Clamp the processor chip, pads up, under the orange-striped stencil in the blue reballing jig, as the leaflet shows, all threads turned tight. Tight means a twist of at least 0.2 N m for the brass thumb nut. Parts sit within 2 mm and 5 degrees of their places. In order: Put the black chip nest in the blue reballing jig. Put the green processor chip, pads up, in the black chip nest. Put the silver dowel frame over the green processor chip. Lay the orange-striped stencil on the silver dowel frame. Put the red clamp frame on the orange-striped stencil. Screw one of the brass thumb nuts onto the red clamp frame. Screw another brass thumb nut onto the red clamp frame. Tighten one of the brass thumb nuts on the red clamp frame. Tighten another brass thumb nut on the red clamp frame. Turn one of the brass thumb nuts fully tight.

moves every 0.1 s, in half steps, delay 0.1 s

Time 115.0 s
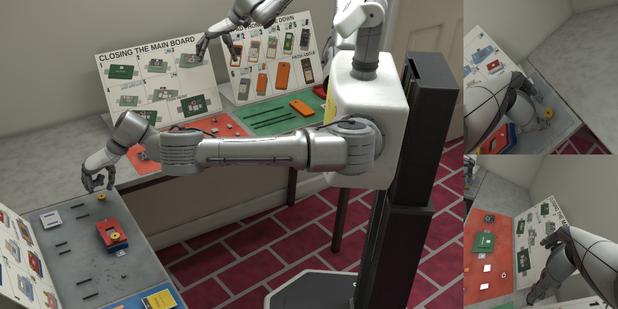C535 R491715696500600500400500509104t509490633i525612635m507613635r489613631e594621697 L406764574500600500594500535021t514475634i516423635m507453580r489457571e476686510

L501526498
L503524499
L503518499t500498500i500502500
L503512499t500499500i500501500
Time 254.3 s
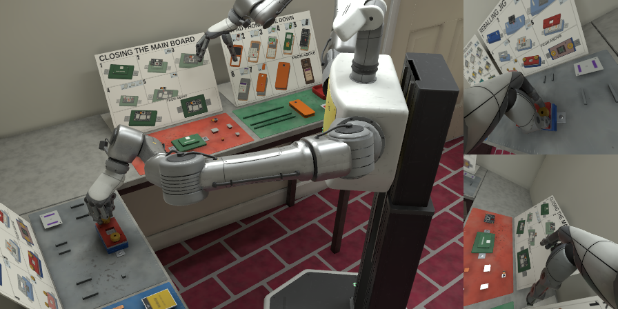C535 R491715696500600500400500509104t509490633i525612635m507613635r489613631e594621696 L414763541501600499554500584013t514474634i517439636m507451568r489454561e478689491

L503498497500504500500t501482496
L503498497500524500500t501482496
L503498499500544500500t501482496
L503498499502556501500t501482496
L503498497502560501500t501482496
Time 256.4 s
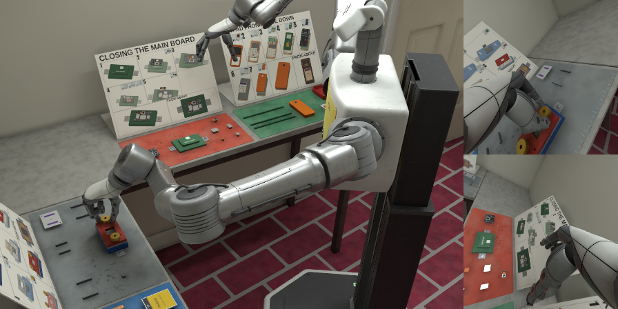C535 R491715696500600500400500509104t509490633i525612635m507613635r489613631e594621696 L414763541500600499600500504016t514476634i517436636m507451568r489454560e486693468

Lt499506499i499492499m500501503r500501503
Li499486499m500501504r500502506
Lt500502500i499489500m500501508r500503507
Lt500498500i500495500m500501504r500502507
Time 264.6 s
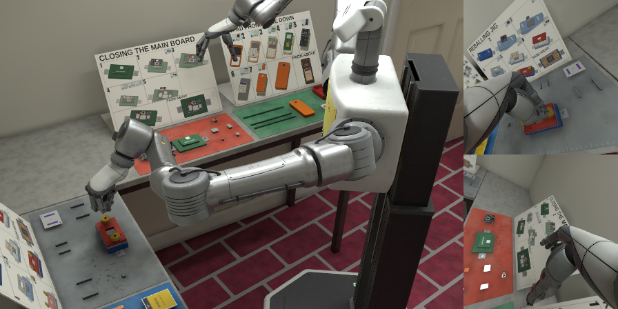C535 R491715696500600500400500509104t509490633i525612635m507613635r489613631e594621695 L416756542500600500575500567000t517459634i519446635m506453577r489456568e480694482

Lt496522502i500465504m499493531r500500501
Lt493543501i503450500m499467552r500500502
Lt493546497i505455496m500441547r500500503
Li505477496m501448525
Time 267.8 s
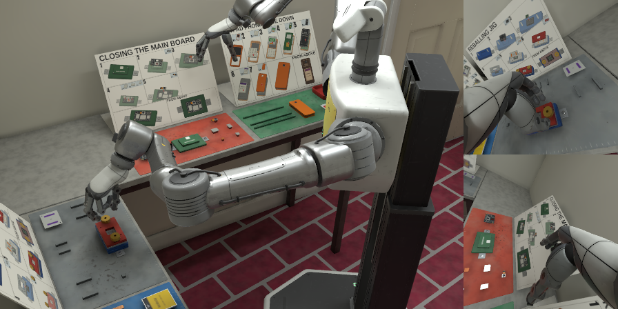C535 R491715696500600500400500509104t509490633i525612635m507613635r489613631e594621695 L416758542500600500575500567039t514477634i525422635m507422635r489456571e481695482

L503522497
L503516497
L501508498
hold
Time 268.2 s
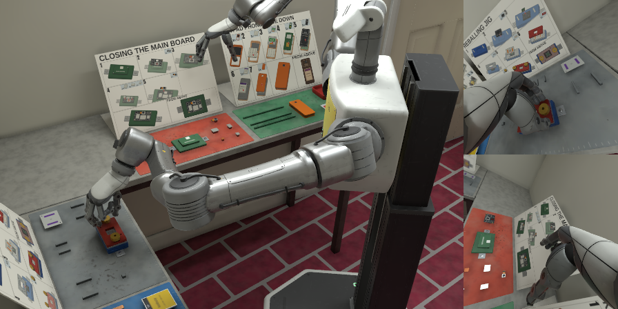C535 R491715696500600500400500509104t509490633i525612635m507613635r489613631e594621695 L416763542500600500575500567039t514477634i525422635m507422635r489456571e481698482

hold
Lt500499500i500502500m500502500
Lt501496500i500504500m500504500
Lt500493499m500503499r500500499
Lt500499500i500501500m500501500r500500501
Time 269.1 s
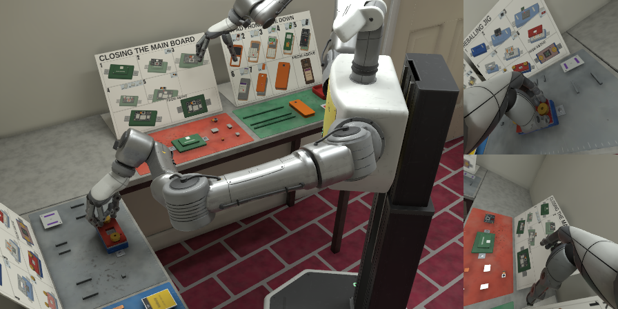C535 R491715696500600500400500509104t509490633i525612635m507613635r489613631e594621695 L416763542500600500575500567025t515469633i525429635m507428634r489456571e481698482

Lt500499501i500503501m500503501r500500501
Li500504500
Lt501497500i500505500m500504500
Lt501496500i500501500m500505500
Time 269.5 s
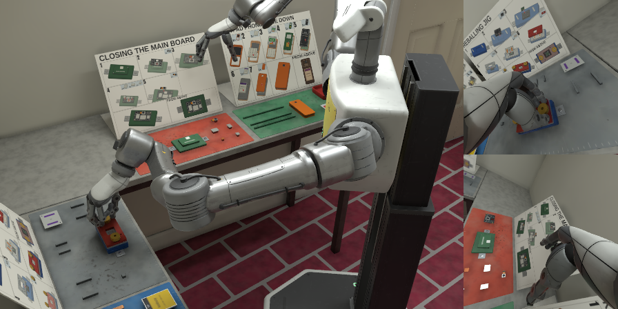C535 R491715696500600500400500509104t509490633i525612635m507613635r489613631e594621695 L416763542500600500575500567022t515469634i525431636m507430635r489457572e481698482

Lt501496500m500505500
Lt500493498i500505498m500503498r500500499
Lt502482494i499511496m500508496r500500497
Lt502479492i498513496m500509495
Lt502479493r500500497
Lt502478492i498513496m499511495r500500497
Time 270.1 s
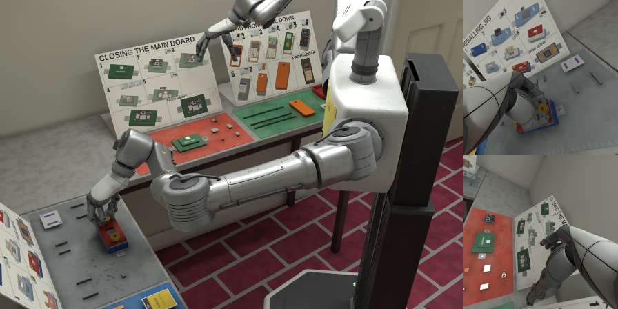C535 R491715696500600500400500509104t509490633i525612635m507613635r489613631e594621695 L416763542500600500575500567017t516466634i526432635m507433635r489457569e481698482

Lt502476491i498514495r500500497
Lt502475491m499512495r500500497
Lt502475491i497514495r500499497
Lt502475490i497515495r500499497
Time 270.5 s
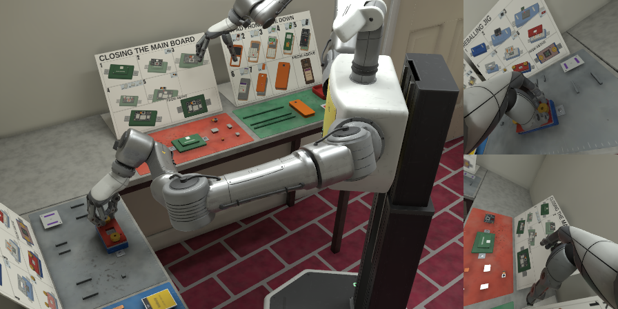C535 R491715696500600500400500509104t509490633i525612635m507613635r489613631e594621695 L416763542500600500575500567017t516466634i526433635m506433635r489456565e481698482

Lt502474490r500499497
Lt502473490m500512495r500499497
L503496497t502473490
Lt502472489i498516494r500499499
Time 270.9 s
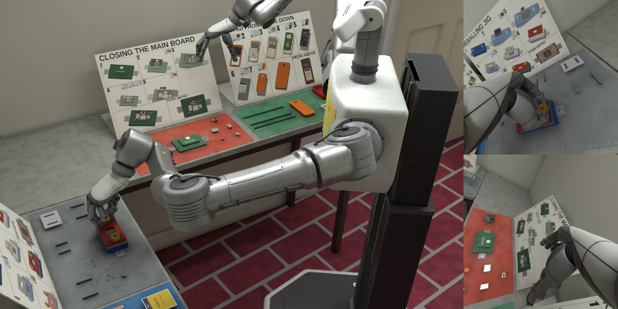C535 R491715696500600500400500509104t509490633i525612635m507613635r489613631e594621695 L416763542500600500575500567017t516466634i525433635m506433635r489455561e481698482

Lt502472489m500513494r500499499
Lt502472489i497517494
Lt502472488
L502498496500510500500t502472488e499490497
L503496497500526500500t502472489
L503496497500538500500t502472489
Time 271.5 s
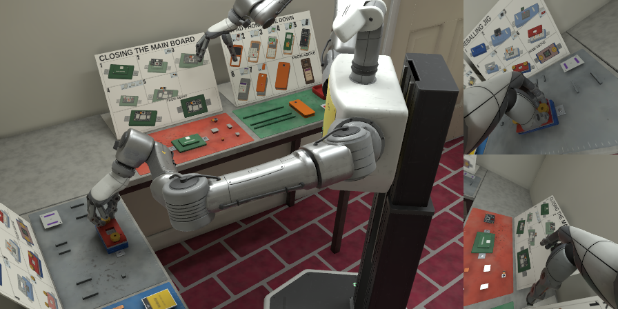C535 R491715696500600500400500509104t509490633i525612635m507613635r489613631e594621695 L416763542500600500577500563017t516466634i526433635m507433635r489454560e481697480

L502498496500544500500t502472489
L503496499502536501500t502471489
Lt502471489m500510496
Lt502471489
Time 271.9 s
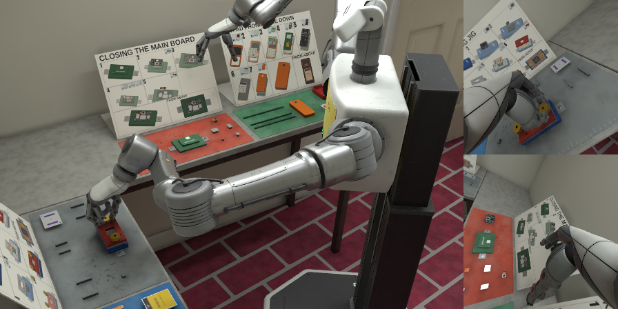C535 R491715695500600500400500509104t509490633i525612635m507613635r489613631e594621695 L416763541500600500590500543016t516466634i525432636m506435634r489454560e483696475

L502496501500502500500t502472489i497519493
Lt502472489
Lt502472489
Lt502472489i498519493
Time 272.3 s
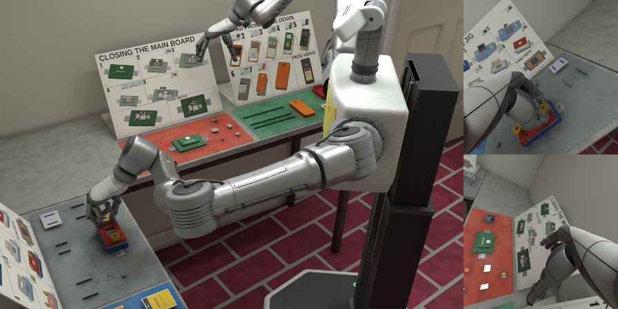C535 R491715696500600500400500509104t509490633i525612635m507613635r489613631e594621695 L416763541500600500591500541016t516466634i525431636m507435635r489454560e483696474

L502498501500518500500t502472489
L501498503500546500500t502472489
L501498503500570500500t501472489e518480456
L502496501502580501500t501472488
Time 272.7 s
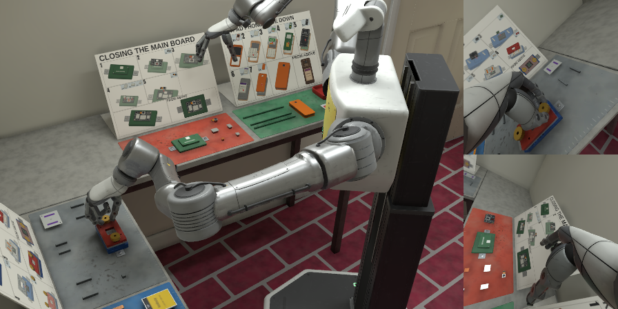C535 R491715695500600500400500509104t509490633i525612635m507613635r489613631e594621695 L416763541500600499598500522016t516465634i526432636m506434635r489454560e485695471

L503496499503580499500t501472489m500511495
L504498502503580499500t501472489
L505496504502564501500t501473489i497520493m500508496
L504496506504534502500t501473489m500507497
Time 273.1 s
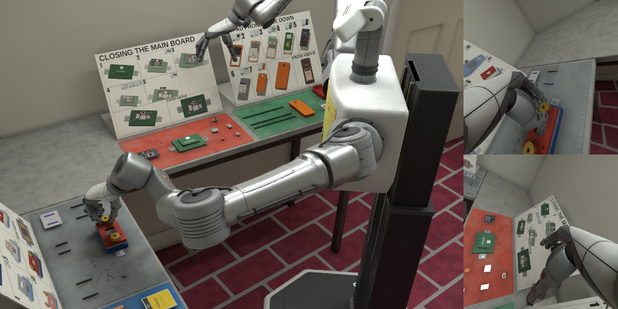C535 R491715695500600500400500509104t509490633i525612635m507613635r489613631e594621695 L416763540500600499595500467014t516464633i526430636m506438634r489454560e489690462

Lt501474489i497521492m500505497
Lt501473489m500504498
Lt501474489i496522492
L507494510t501474489
L509496513t501474489
L510496518t500474490
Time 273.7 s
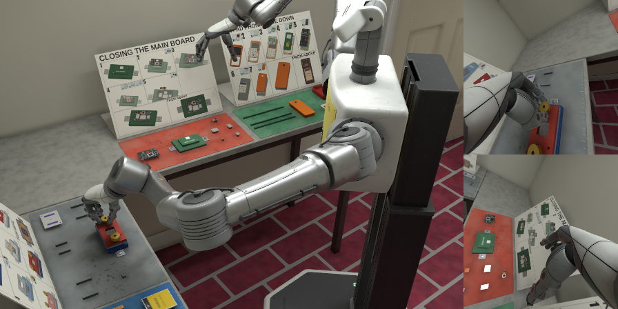C535 R491715695500600500400500509104t509490633i525612635m507613635r489613631e594621695 L415763540499600500591501460013t516464633i526430636m506439634r489454560e490690460

L511496520501500498500t500474490
L511496520t503473489i498519494m500507495
Lt503473489
Lt503473489
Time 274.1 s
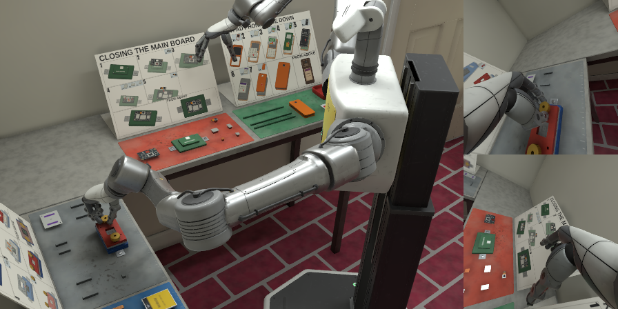C535 R491715695500600500400500509104t509490633i525612635m507613635r489613631e594621695 L416764540499600500592500460014t516464633i526430636m505438633r489454560e490690460

Lt503473489
Lt503473489m501508496
Lt503473489
Lt503473489
L510494518t503473489
L506494511t503473489e497494505
L505496509t501486496i498510498m500504498
Lt500501500i500501500m499500500
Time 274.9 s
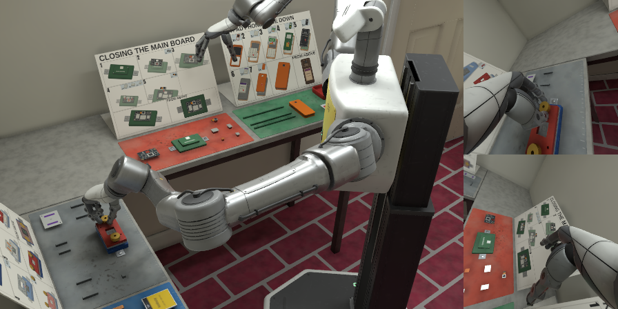C535 R491715695500600500400500509104t509490633i525612635m507613635r489613631e594621696 L416764540500600500592500460013t516464633i527430636m506438633r489454560e490689460

Li500499500m500499500
L505496509
Lt500500499i500499500m501498500
Li500499500
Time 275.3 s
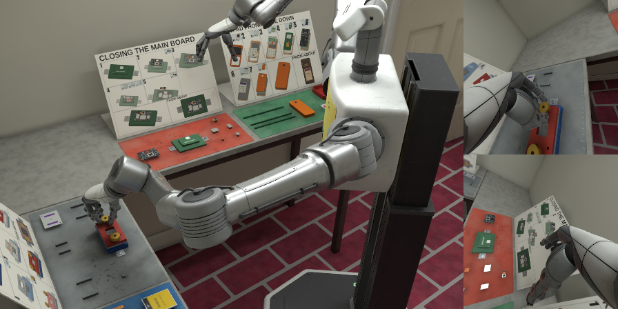C535 R491715695500600500400500509104t509490633i525612635m507613635r489613631e594621696 L416763540500600500591500460017t516466634i527428637m505438634r489454560e490689460

Lt499504500i500495499m500493500r500500501
Lt498509501i499494499m501486501r500502505
Lt498512500i499494499m502485500r500501506
Lt499507501i499497500m502488501r500501506
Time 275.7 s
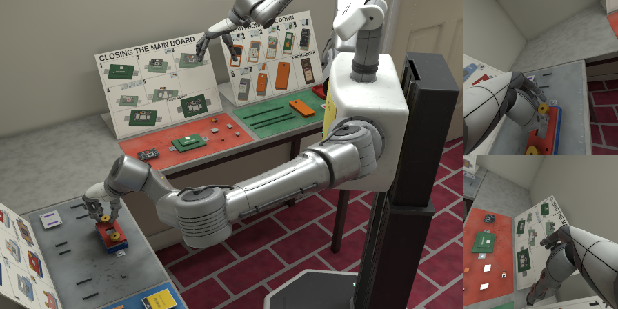C535 R491715696500600500400500509104t509490633i525612635m507613635r489613631e594621696 L416763541500600500591500459027t515470633i527424636m505430634r489454562e490689460

Lm501497501r500501506
L502500496500500500500m500502501
Lt500499500i500501500r500501503
L503498499
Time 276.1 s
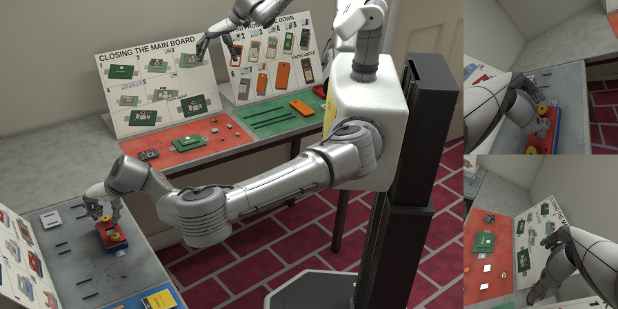C535 R491715696500600500400500509104t509490633i525612635m507613635r489613631e594621696 L416763541500600500591500459041t514478634i526421636m507420635r489456570e490689460

Lr500500501
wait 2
L501496498
L501492498
L503478499
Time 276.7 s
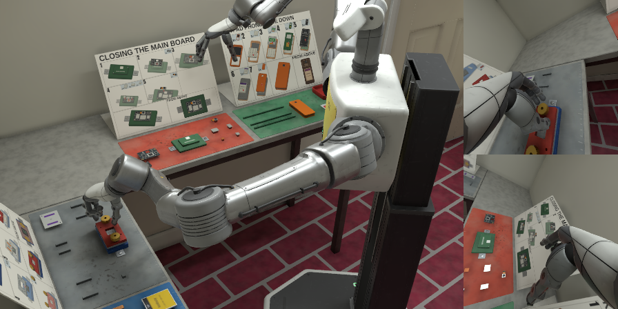C535 R491715696500600500400500509104t509490633i525612635m507613635r489613631e594621696 L416763541500600500591500459039t514477634i526422636m507422635r489456571e490688460

L504460500t500501500i500499500m500499500
L510432498t499505500i500495500m500495500
L517412497
L527404495e514434484
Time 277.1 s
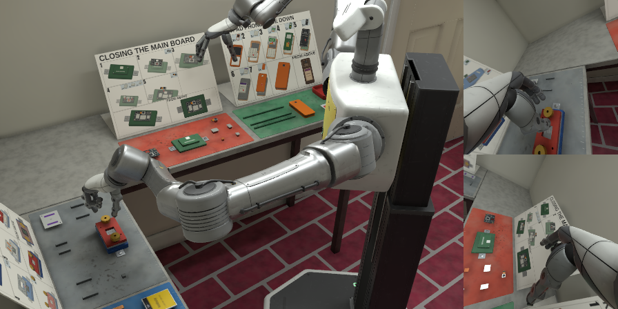C535 R491715696500600500400500509104t509490633i525612635m507613635r489613631e594621696 L417753541500600500591500459044t514479634i526419636m507419636r489456571e490684459

L535412496t500501500
L530430496
L521452497
L512478497
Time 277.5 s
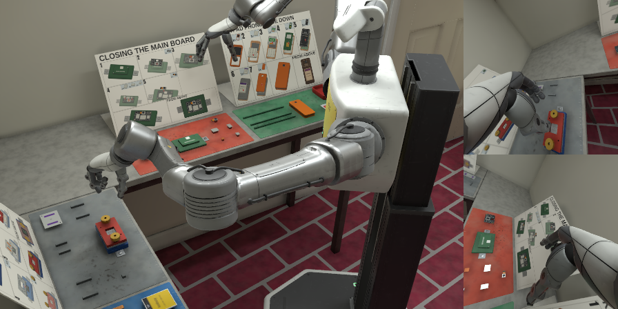C535 R491715696500600500400500509104t509490633i525612635m507613635r489613631e594621695 L423737541499600500591501459048t513481634i526417636m507417636r489456571e494673455

L505490498
L503496499
hold
hold
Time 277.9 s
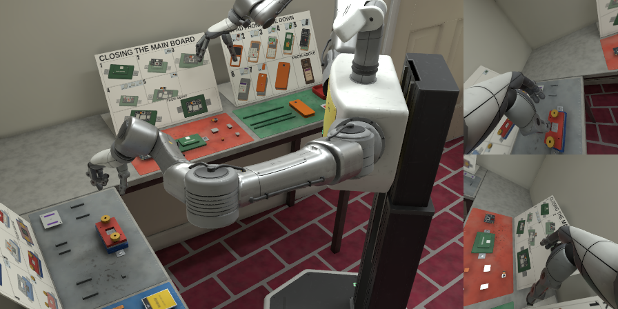C535 R491715696500600500400500509104t509490633i525612635m507613635r489613631e594621695 L423735541500600500591500459048t513481634i526417636m507417636r489456571e494671455

hold
hold
hold
hold
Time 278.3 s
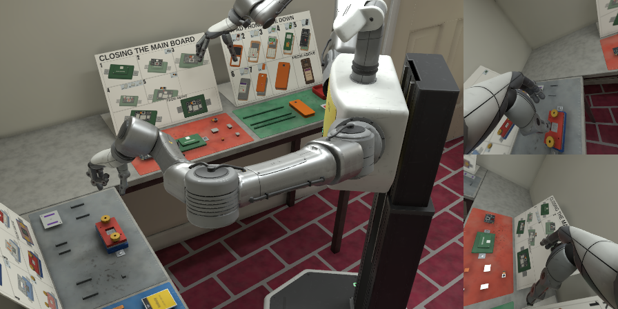C535 R491715696500600500400500509104t509490633i525612635m507613635r489613631e594621695 L424735541500600500591500459048t513481634i526417636m507417636r489456571e494671455

hold
hold
hold
hold
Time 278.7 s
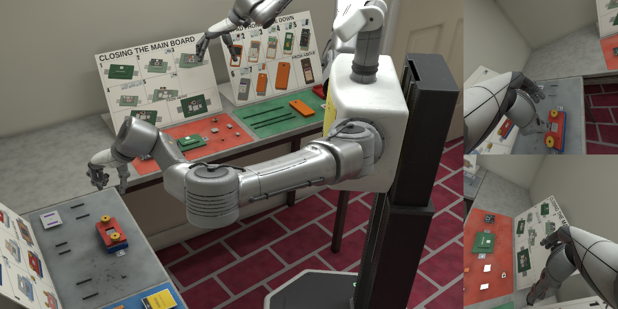C535 R491715696500600500400500509104t509490633i525612635m507613635r489613631e594621695 L424735541500600500591500459048t513481634i526417636m507417636r489456571e494671455

done
